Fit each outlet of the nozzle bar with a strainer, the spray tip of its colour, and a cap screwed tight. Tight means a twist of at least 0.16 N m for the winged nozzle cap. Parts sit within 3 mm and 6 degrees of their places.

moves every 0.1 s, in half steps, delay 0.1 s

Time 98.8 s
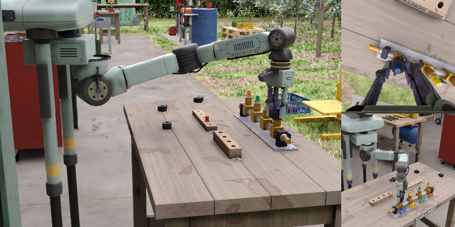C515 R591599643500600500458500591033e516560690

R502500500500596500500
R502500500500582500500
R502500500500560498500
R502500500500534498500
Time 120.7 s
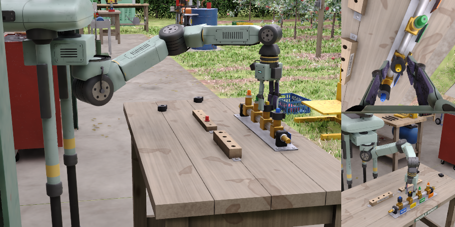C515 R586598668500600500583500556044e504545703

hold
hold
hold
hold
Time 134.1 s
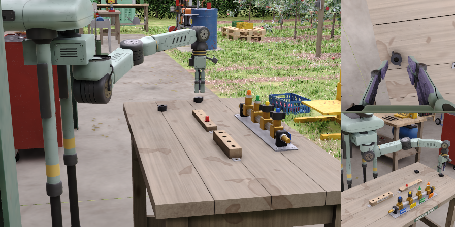C515 R532610796500600499508499400048e461561742

hold
hold
hold
R502512500500496500500
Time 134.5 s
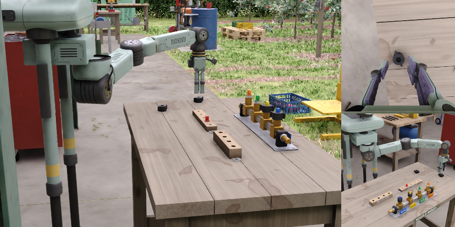C515 R532611797500600500511500401048e461562742

R504524497500494500500
R504542497500494500500
R504550499
R502538500500498500500
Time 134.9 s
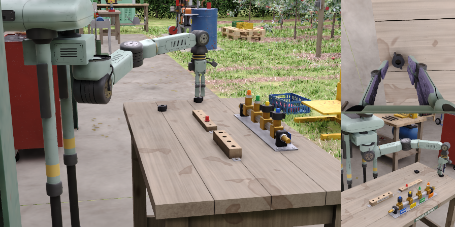C515 R533615796500600500514500401048e461564743

R500518500
R500504500
hold
hold
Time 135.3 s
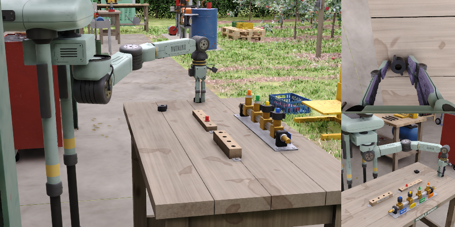C515 R533621796500600500515500401048e460566743

R500498500500500500475
hold
hold
hold
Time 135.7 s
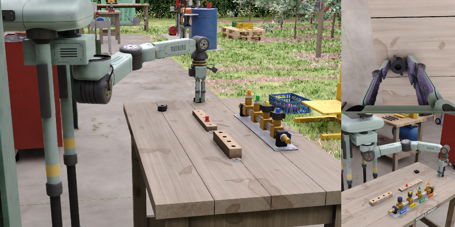C515 R533621796500600500515500401041e460566743

hold
hold
hold
hold
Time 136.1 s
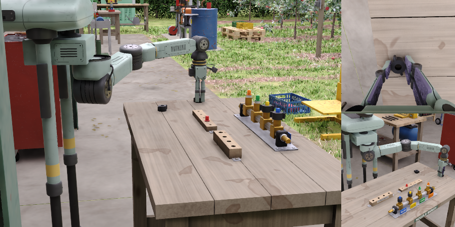C515 R533621796500600500515500401033e460566743

R502484498500496500500
R505468493500488500500
R516456471500468500500
R529452447500446500500
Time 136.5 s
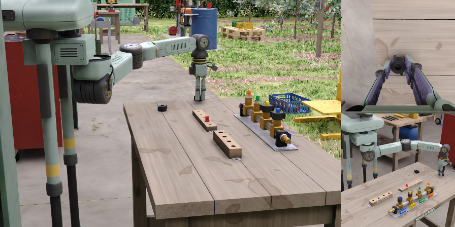C515 R533617796500600500519500402033e461565743

R541450425500428500500
R546452416500418500500
R551454410500414500500
R551456408498414500500
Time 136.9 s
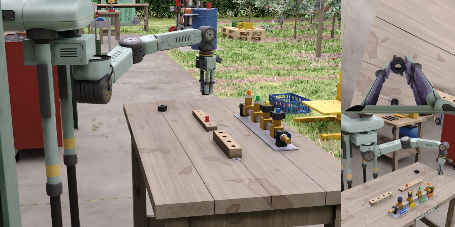C515 R541607782500600501562501421033e461558741

R553456405498414500500
R553458405498412500500
R553462407500414500500
R551464410500416500500e532462467
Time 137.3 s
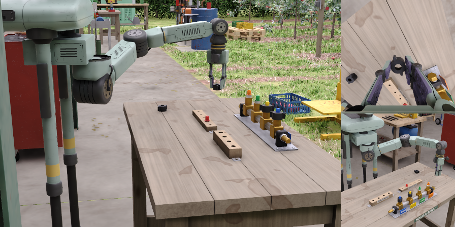C515 R552598762499600500596500473033e467551737

R553466405500414500500
R553466405500412498500
R553470405500414500500
R555470405498414500500
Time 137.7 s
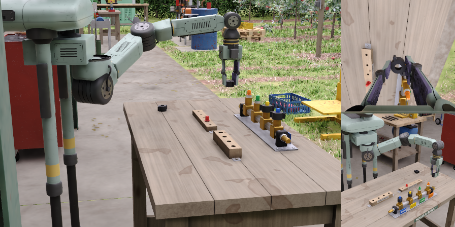C515 R563591743500600500594500534033e475543730

R555478405500414500500
R550486412500420498500
R538500430500436498500
R524510456500456500500
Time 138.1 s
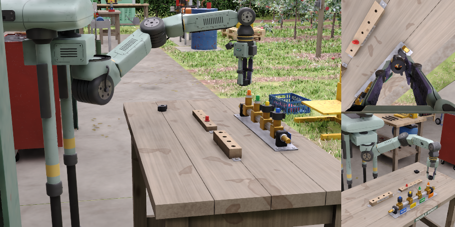C515 R574586723500600500558500581033e485539720

R511512480498478500500
hold
hold
hold
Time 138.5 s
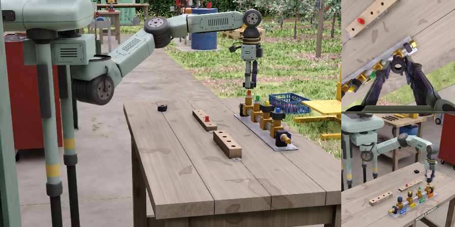C515 R578588717500600499541501591033e488539717

R500518500502492500500
R500534500502486500500
R500538500
R500530502500496500500
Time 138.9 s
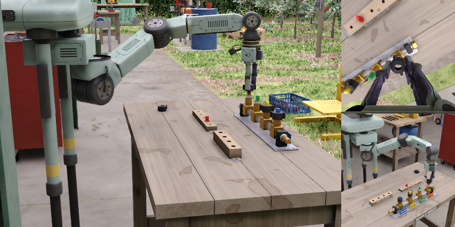C515 R578591717500600500536500593033e488540718

R500526502
R500524500
R500514500
hold
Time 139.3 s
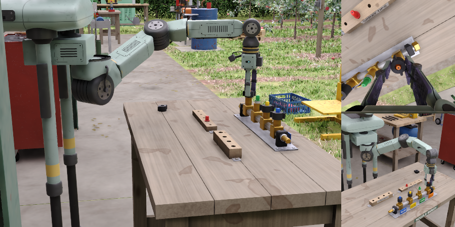C515 R578597717500600500534500594034e488542720

hold
R500500500500546500500
R500500500500590500500
R500500500500610500500
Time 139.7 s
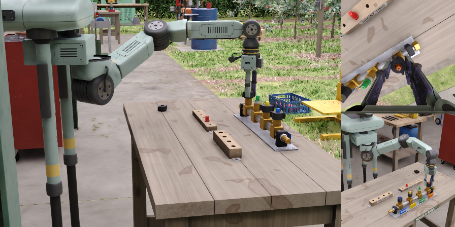C515 R578597717500600500545500589033e488542720

R500500500500610500500
R500500500500612500500
R500500500500612500500
R500500500500612500500
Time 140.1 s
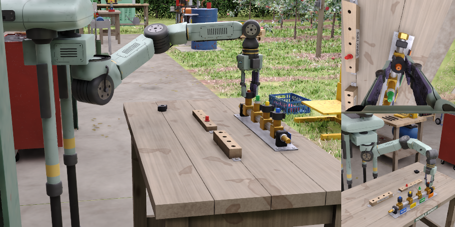C515 R578597717500600500595500530033e488546722

R500500500500610500500
R500500500500610500500
R500500500500612500500
R500500500500610500500
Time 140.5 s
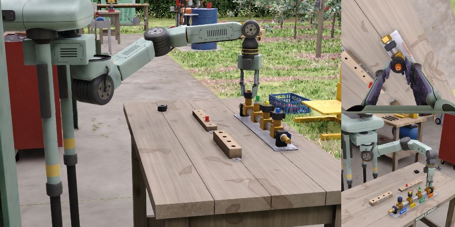C515 R578598717500600500587500451033e488549723

R500500500500612500500
R502500500500610500500
R502500500500612500500
R502500500502612500500
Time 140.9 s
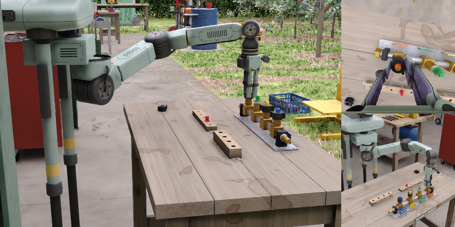C515 R578598717500600500525500403033e489552724

R502500500502614500500
R502500500502612500500
R502500500502614500500
R500500500500612500500
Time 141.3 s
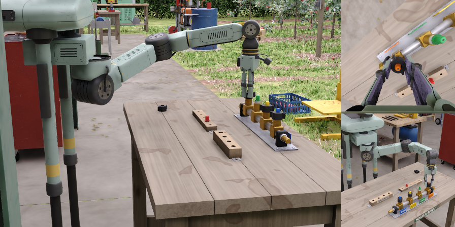C515 R578598717500600500447500415033e489554725

R500500500500610500500
R500500498502610500500
R500500498500610500500
R500500498500612500500
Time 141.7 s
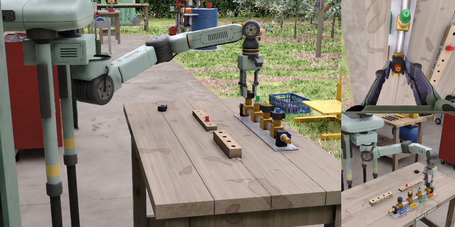C515 R578598717500600500402500480033e490556725

R500500500500612500500
R500500500500614500500
R500500500500612500500
R500500498500612500500
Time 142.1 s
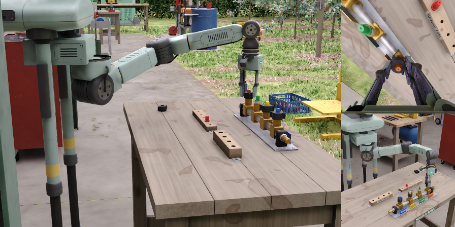C515 R578598717500600500418500557033e490558725

R500500500500604500500
R500500500500578500500
R500500500500546500510
R500500500500520500500
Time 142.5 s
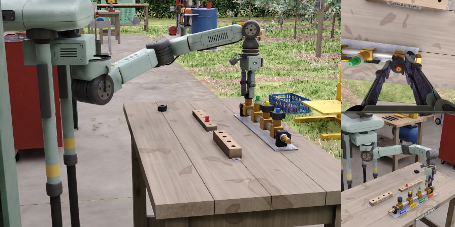C515 R578598717500600500476500597033e491559725

hold
hold
R500500500500492500517
R500500500500456500500
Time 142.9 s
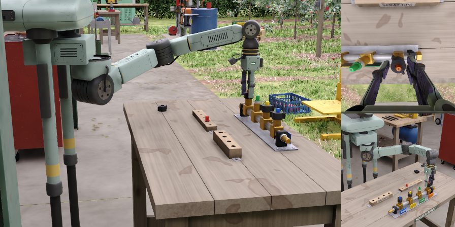C515 R578598717500600500485500599043e491559725

R500500500500418500500
R500500500500398500500
R500500500500390500500
R500500502500392500500
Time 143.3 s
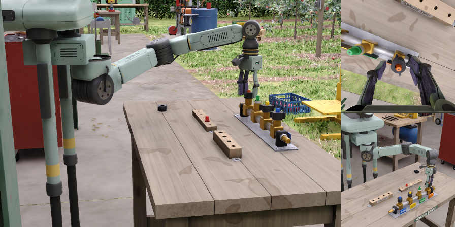C515 R578598717500600500440500580060e490558725

R500500502500392500500
R500500500500390500500
R500500500500390500500
R500500500500392500500
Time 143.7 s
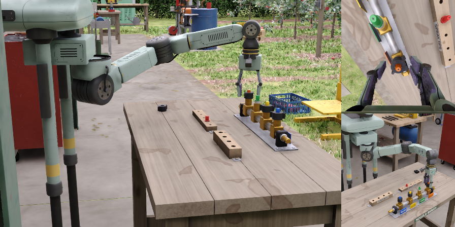C515 R578598717500600500401500514060e490557725

R500498500500394498500
R500500500500394498500
R498500502500394500500
R498500500500392500500
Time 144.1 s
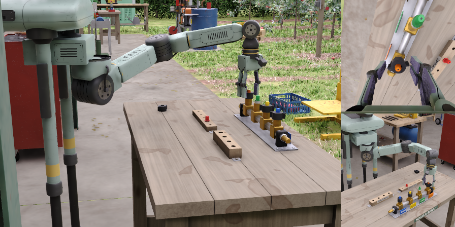C515 R578598717500600500420500440060e489555725

R500500500500390500500
R500500500500394500500
R500500500500394500500
R500500500500394500500
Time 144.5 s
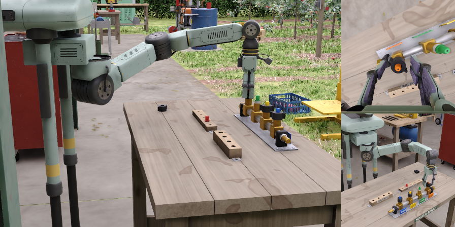C515 R578598717500600500487500401060e489553724

R500500500500390500484
R500498498500394498500
R498500500500402500500
R498500500500434500500
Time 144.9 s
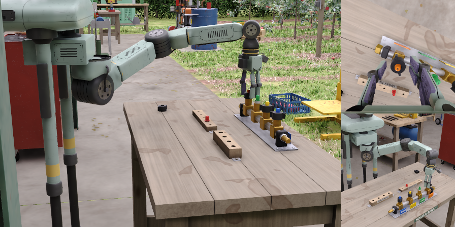C515 R578598717500600500560500420054e489550724

hold
R500500500500496500500
R500500502500500500479
hold
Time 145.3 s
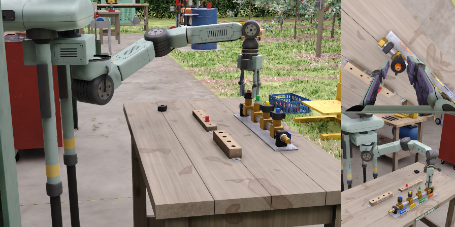C515 R578598717500600500580500441044e488549723

hold
hold
hold
hold
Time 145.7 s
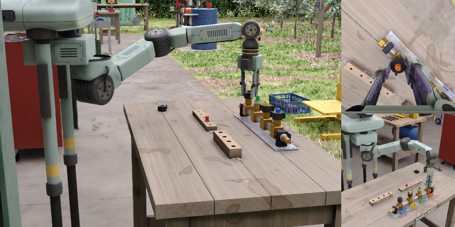C515 R578598717500600500580500441033e488549723

hold
hold
R500500500500544500500
R500500500500586500500
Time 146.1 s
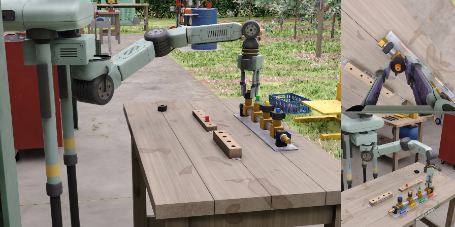C515 R578598717500600500580500440033e488549723

R500500500500604500500
R500500500500606500500
R500500500500606500500
R500500500500606500500
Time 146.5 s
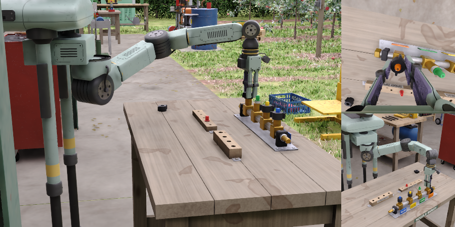C515 R578598717500600500525500403033e489552724

R500500500500604500500
R500500500500608500500
R500500500502608500500
R500500500502606500500
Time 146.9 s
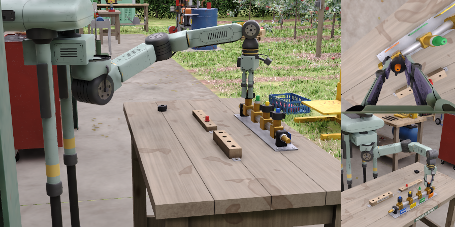C515 R578598717500600500450500413033e489554725

R500500500500608500500
R500500500500606500500
R500500500502606500500
R500500500502606500500
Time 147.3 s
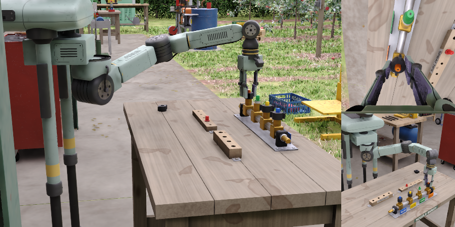C515 R578598717500600500404500473033e490556725

R500500500500608500500
R500500500500608500500
R500500500500606500500
R500500500500604500500
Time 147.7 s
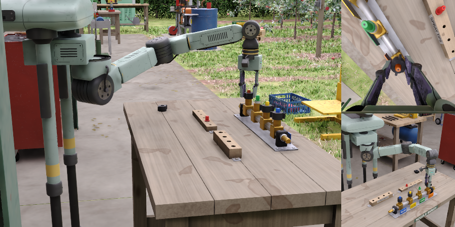C515 R578598717500600500412500548033e490558725

R500500500502606500500
R500500500502600500500
R500500500500574500500
R500500500500544500510
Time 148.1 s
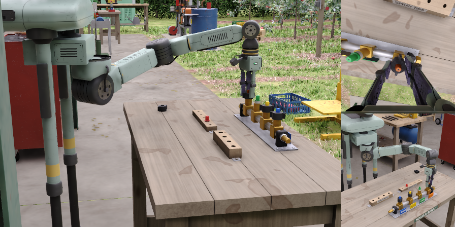C515 R578598717500600500469500595033e490559726

R500500498502520500500
hold
R500500500500500500500
R500500502500492500517
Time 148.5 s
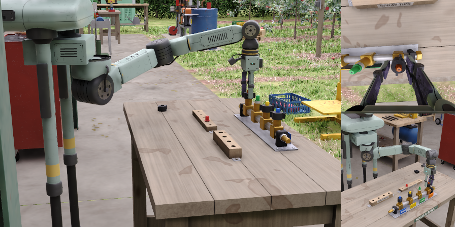C515 R578598717500600501489499599043e490559726

R500500500500456500500
R500500500500416500500
R502500500500396500500
R502500500500390500500
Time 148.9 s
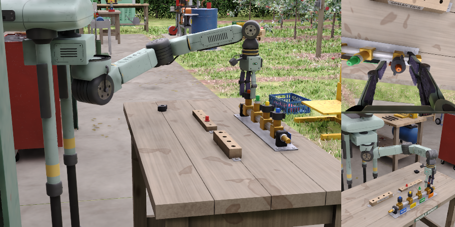C515 R578598717500600501460500592060e490559725

R500500500500392500500
R500498500500392498500
R500500502500392498500
R500500500500390500500
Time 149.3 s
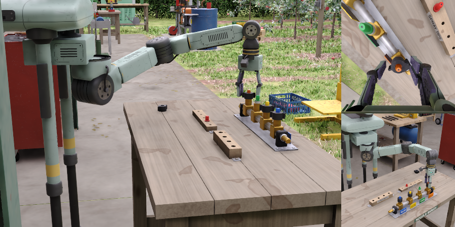C515 R578598717500600501407500536060e490557725

R498500500498390500500
R500500500500392498500
R500500502500390500500
R500500500500392500500
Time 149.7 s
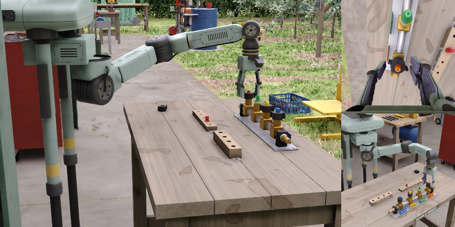C515 R578598717500600500409500458060e490555725

R498500500500390500500
R498500500500394500500
R500500502500390498500
R500500500500390498500
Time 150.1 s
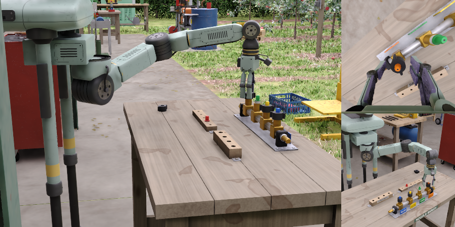C515 R578598717500600500465500406060e489553724

R498500500500392500500
R500500500500392500500
R500498498500392500500
R500500500500390500500e498494498
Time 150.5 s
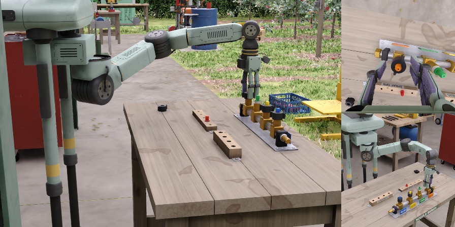C515 R578598717500600500542500409060e489551724

R500500500500392500500
R500500500500392500500
R500500498500392498500
R500500498500390498500
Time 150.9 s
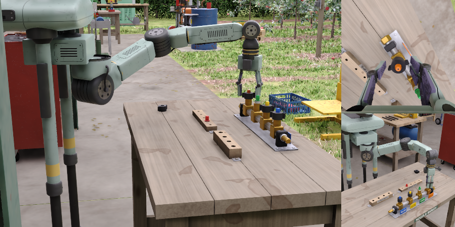C515 R578598717500600500594501467060e488549723

R500500500500390500500
R500500500500392500484
R500498500500394500500
R500500500500398500500
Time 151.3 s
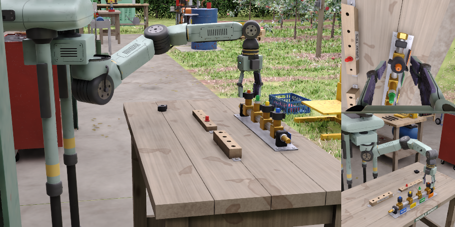C515 R578598717500600501590500544059e488546722

R500500500500436500500
R502500500500474498500
R500500500
R500500500500500500479
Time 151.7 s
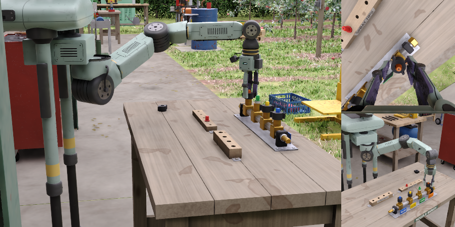C515 R578598717500600501558499581044e488544721

hold
hold
hold
hold
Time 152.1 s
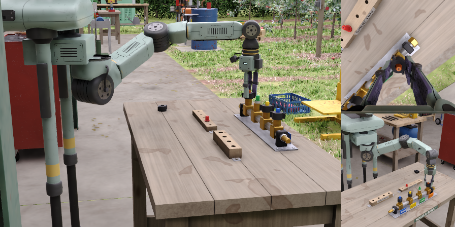C515 R578598717500600501558499581033e488544721

hold
hold
hold
R500500500500544500500
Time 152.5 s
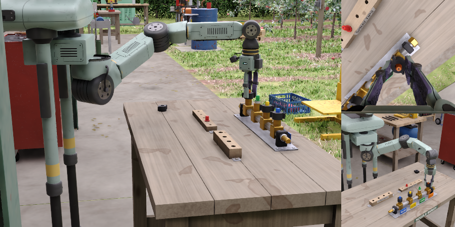C515 R578598717500600501558499581033e488544721

R500500500500586500500
R500500500500606500500
R500500500500606500500
R500500500500606502500
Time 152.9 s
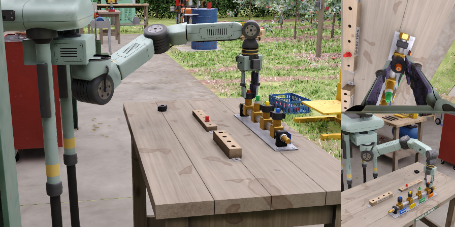C515 R578598717500600501594499535033e488546722

R500500500500606502500
R500500500500608502500
R500500500500608500500
R500500500500606500500
